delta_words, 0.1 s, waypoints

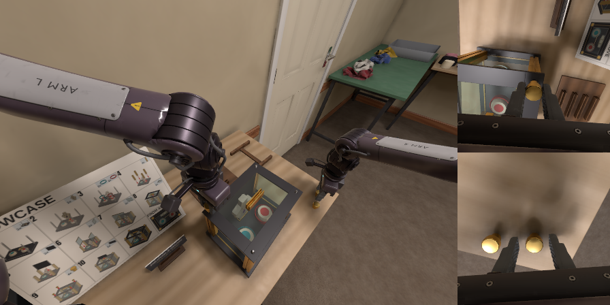R 371 619 368, 0 100 0, 42 0 91, 44. L -54 422 214, 0 100 -1, -76 0 64, 23. Base. Head 3 46. Camera 641, 0 72 70, 100 0 0

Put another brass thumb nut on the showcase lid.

R up 1 tipaway 0 close 29 L right 1 tipaway 0 close 9 B500500500 E501500
